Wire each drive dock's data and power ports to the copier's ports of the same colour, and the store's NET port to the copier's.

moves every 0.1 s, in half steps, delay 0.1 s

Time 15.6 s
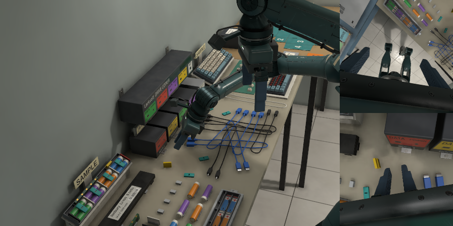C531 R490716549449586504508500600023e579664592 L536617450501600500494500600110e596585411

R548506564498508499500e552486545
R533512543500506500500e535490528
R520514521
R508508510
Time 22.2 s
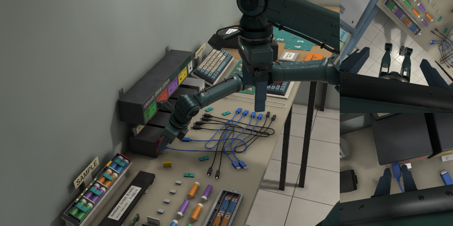C531 R476718550453586520542501591024e567665576 L536617450501600500494500600110e596585411

R503478499
R503474499
R505478499500498500500
R515488490500490500500
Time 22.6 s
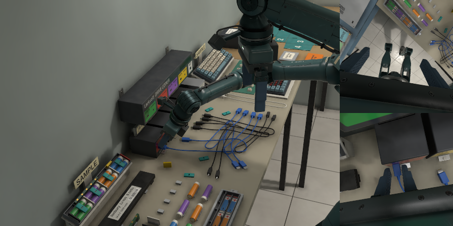C531 R476714550453586520542501591024e567664577 L536617450501600500494500600110e596585411

R525498482500478500500
R536502475500462500500
R543502470500450500495e532496547
R544502468500446500500e533492546
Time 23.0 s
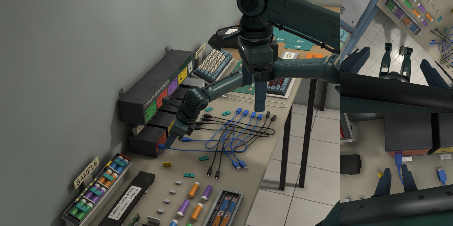C531 R482713546450586511522501597024e571664582 L536617450501600500494500600110e596585411

R543502470500442500500
R541502471500440500500
R540502472500440500500
R540502472501442498500
